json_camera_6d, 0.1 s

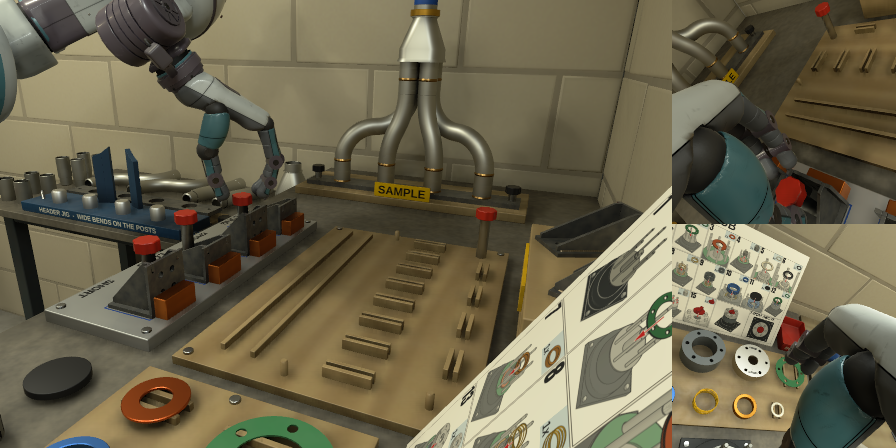R -342 -102 187, -2 94 33, 70 25 -67, 119, tips 21 -14 152, 30 130 154, 6 130 155. L -141 -56 730, -2 94 33, -88 14 -45, 38, tips 21 -29 153, 34 -87 155, 9 -87 155. Base. Camera 295, 2 -94 -33
{"right": {"position": [-0.342, -0.102, 0.187], "rotation": [0.709, -0.220, 0.670, 0.705, 0.247, -0.665], "gripper": 0.119, "thumb": [0.021, -0.014, 0.152], "index": [0.030, 0.130, 0.154], "middle": [0.006, 0.130, 0.155]}, "left": {"position": [-0.141, -0.056, 0.730], "rotation": [0.470, 0.298, -0.831, -0.883, 0.136, -0.450], "gripper": 0.038, "thumb": [0.021, -0.029, 0.153], "index": [0.034, -0.087, 0.155], "middle": [0.009, -0.087, 0.155]}, "base": [0.000, 0.000, 0.000]}

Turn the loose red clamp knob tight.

{"right": {"position": [-0.342, -0.101, 0.186], "rotation": [0.709, -0.221, 0.669, 0.705, 0.247, -0.665], "gripper": 0.119, "thumb": [0.021, -0.014, 0.152], "index": [0.030, 0.130, 0.154], "middle": [0.006, 0.130, 0.155]}, "left": {"position": [-0.142, -0.054, 0.730], "rotation": [0.467, 0.303, -0.831, -0.884, 0.137, -0.447], "gripper": 0.037, "thumb": [0.021, -0.030, 0.153], "index": [0.034, -0.087, 0.155], "middle": [0.009, -0.086, 0.154]}, "base": [0.000, 0.000, 0.000]}
